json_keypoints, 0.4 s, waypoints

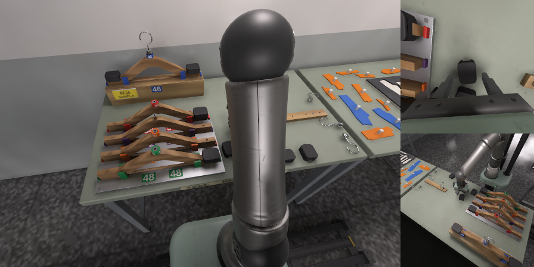R 492 -108 59, -1 0 -100, 33 -94 0, 68. Base. Camera 7 138 626, 61 -10 -79, -16 -99 0
{"arm": {"points": [492.3, -107.6, 179.5, 477.1, -66.4, 59.5, 506.0, -149.1, 59.4]}, "base": [0.0, 0.0, 0.000]}

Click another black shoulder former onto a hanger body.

{"arm": {"points": [492.2, -107.7, 137.4, 476.9, -66.6, 17.4, 505.9, -149.3, 17.4]}, "base": [0.0, -0.2, 0.000]}
